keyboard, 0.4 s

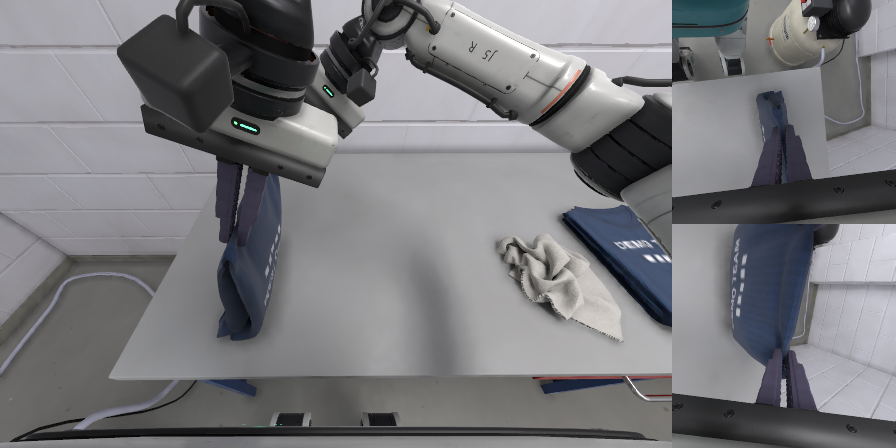R -117 211 357, -71 71 0, -71 -71 0, 7. L -122 209 175, -40 92 -1, -92 -40 -1, 7. Base. Head 0 48. Camera 1288, 0 74 67, 100 0 0

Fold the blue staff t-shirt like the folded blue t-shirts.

R> d40 f35 x1 L> d40 f34 l5 x1
